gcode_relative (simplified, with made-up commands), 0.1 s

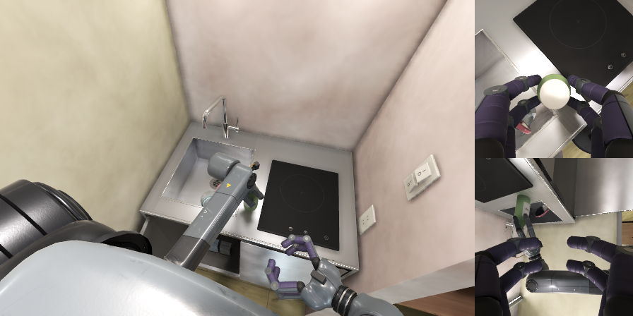R 334 26 1076, 24 87 -43, -97 22 -11, 42, tips 22 -31 156, 22 30 156, -22 30 155, -22 -30 156. L 545 208 962, 37 -21 -91, -49 -87 0, 44, tips 22 32 176, 22 -31 175, -22 -33 175, -22 33 175. Camera 116 36 1748, 55 30 -78, 48 -88 0

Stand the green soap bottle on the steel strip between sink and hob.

T1 G91 G1 X0.0 Y0.0 Z0.0 A0.0 B0.0 C0.0 S42.5
T2 G91 G1 X-1.8 Y1.2 Z6.4 A0.0 B0.0 C0.0 S55.6
T2 M100 (thumb) 0.0 4.8 0.0
T2 M100 (index) 0.0 -5.6 0.0
T2 M100 (middle) 0.0 -4.7 0.0
T2 M100 (ring) 0.0 4.9 0.0
